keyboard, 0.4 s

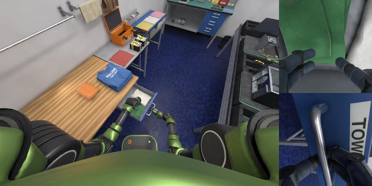R 125 959 344, -71 31 63, -23 -95 21, 0, tips 0 -5 141, 12 -5 142, -12 -3 143. L -17 904 358, 5 100 0, 52 -2 86, 34, tips 0 26 146, 12 -25 147, -12 -25 147. Base. Head 0 60. Camera 1681, 0 87 50, 100 0 0

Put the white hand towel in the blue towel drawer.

L> f1
